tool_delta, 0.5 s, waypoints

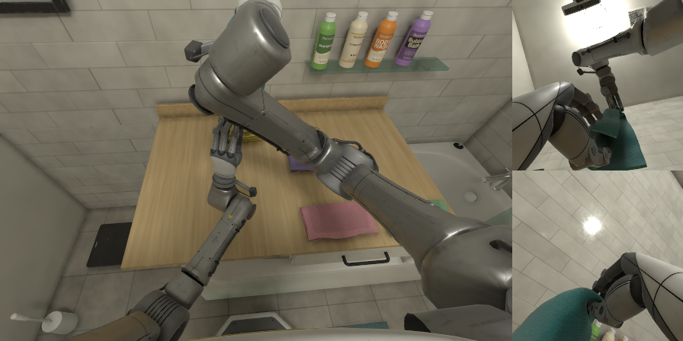R 1 168 510, 7 61 79, 5 -79 61, 5, tips 17 43 133, 25 65 135, 7 62 135, -11 58 131. L -36 393 455, 28 -57 78, 17 82 54, 47, tips 14 -20 134, 25 -83 135, 7 -83 135, -11 -84 131. Base. Head -5 52. Camera 1591, 2 79 61, 100 -2 0

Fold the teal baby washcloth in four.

R500500500500500500495t500509497i499491497m500497499r500501500 L501494519512478517492t500496500i500503500m500502500r500503500 B500500500
